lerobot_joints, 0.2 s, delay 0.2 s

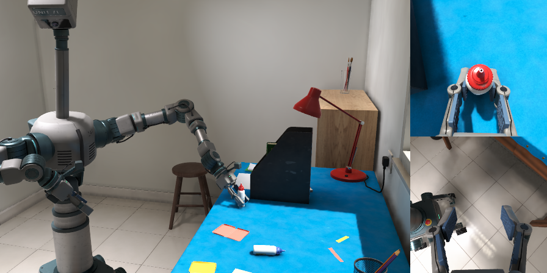R joints 100 73 -82 127 -73 57 -20, 444 -177 152, 21 62 -76, 95 -32 0, 69. L joints -53 124 35 96 -137 28 81, 663 414 27, 72 6 -69, 7 -100 -1, 27. Torso joints 208. Base. Camera 1533 -824 693, -63 73 -25, 76 65 -2
{"right_j1.pos": 99.9, "right_j2.pos": 72.9, "right_j3.pos": -81.9, "right_j4.pos": 127.4, "right_j5.pos": -72.9, "right_j6.pos": 57.1, "right_j7.pos": -19.7, "right_grip.pos": 71, "left_j1.pos": -53.2, "left_j2.pos": 124.0, "left_j3.pos": 34.7, "left_j4.pos": 96.5, "left_j5.pos": -137.1, "left_j6.pos": 28.2, "left_j7.pos": 80.6, "left_grip.pos": 28, "t1.pos": 207.8, "forward.pos": 0.0, "left.pos": 0.0, "turn_left.pos": 0.0}

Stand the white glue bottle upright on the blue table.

{"right_j1.pos": 99.9, "right_j2.pos": 72.9, "right_j3.pos": -81.9, "right_j4.pos": 127.5, "right_j5.pos": -72.9, "right_j6.pos": 57.2, "right_j7.pos": -19.7, "right_grip.pos": 71, "left_j1.pos": -51.9, "left_j2.pos": 122.9, "left_j3.pos": 34.4, "left_j4.pos": 98.5, "left_j5.pos": -137.3, "left_j6.pos": 29.3, "left_j7.pos": 80.4, "left_grip.pos": 59, "t1.pos": 207.6, "forward.pos": -0.1, "left.pos": -0.1, "turn_left.pos": 0.0}
